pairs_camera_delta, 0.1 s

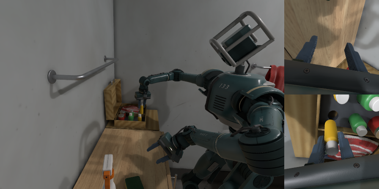R -5 90 1252, -10 88 47, -93 8 -35, 27. L 55 276 747, -69 55 47, -61 -79 4, 58. Base. Camera 585, 3 -95 -30

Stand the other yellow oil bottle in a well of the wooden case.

R: position x=-7 y=+10 z=-1 rotation rx=+0.0 ry=-0.1 rz=+0.2 grip=-3 | L: position x=+0 y=-1 z=+0 | base forward=+0 left=+0 turn_left=+0.0
